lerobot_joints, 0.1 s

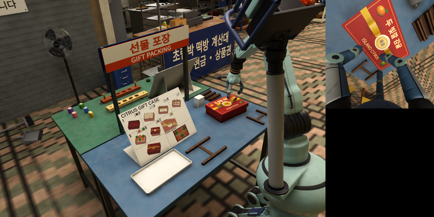R joints 29 14 105 10 44 34, 427 -222 166, 15 -3 -99, 35 -93 8, 58, tips 0 -52 147, 7 4 147, -45 26 147. Torso joints 221. Base. Camera -350 893 877, 69 -50 -52, -63 -77 -9
{"j1.pos": 28.6, "j2.pos": 13.8, "j3.pos": 105.0, "j4.pos": 10.2, "j5.pos": 44.4, "j6.pos": 34.5, "grip.pos": 41, "thumb_x.pos": 0.0, "thumb_y.pos": -51.9, "thumb_z.pos": 146.8, "index_x.pos": 6.5, "index_y.pos": 3.8, "index_z.pos": 146.8, "middle_x.pos": -45.3, "middle_y.pos": 26.2, "middle_z.pos": 146.5, "t1.pos": 221.4, "forward.pos": 0.0, "left.pos": 0.0, "turn_left.pos": 0.0}

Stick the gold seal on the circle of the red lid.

{"j1.pos": 29.0, "j2.pos": 12.8, "j3.pos": 106.1, "j4.pos": 11.7, "j5.pos": 43.1, "j6.pos": 33.0, "grip.pos": 41, "thumb_x.pos": 0.0, "thumb_y.pos": -52.1, "thumb_z.pos": 146.8, "index_x.pos": 6.8, "index_y.pos": 3.7, "index_z.pos": 146.2, "middle_x.pos": -45.7, "middle_y.pos": 26.3, "middle_z.pos": 147.0, "t1.pos": 221.4, "forward.pos": 0.0, "left.pos": 0.0, "turn_left.pos": 0.0}
